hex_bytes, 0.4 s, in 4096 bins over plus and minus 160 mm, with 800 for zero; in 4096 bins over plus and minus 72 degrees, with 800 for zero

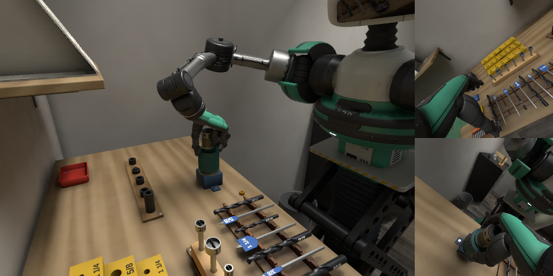R -3 275 615, -6 99 9, 85 0 53, 53, tips 16 12 125, 24 80 126, 6 81 125, -10 43 56, -22 42 51. L 257 145 175, 0 100 0, 90 0 45, 96, tips 15 12 123, 21 -106 124, 4 -106 125, -13 -107 122, -28 -104 102. Base. Camera 1247, -1 37 93, 100 2 0

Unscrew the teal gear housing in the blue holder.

8088068067F780A8306547FC6DC82981089D80E8018A681E800800800800800800800800800800800800000800800800800800800800800800800800800800800800800800800
